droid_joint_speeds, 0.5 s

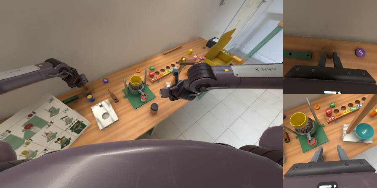R joints 108 56 -116 137 -62 -33 -25, 440 -160 186, 55 9 -83, 16 -99 0, 48. L joints 97 60 -120 89 -50 -22 -33, 593 423 99, 43 26 -87, 51 -86 0, 21. Torso joints 808. Base. Camera 127 -1 655, 54 -2 -84, -4 -100 0

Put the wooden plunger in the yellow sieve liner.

[0.00, 0.00, 0.00, 0.00, 0.00, 0.00, 0.00, 0.56, 0.31, -0.08, 0.15, 0.40, -0.45, -0.06, 0.34, 0.86, -0.001, 0.000, 0.000, 0.000]
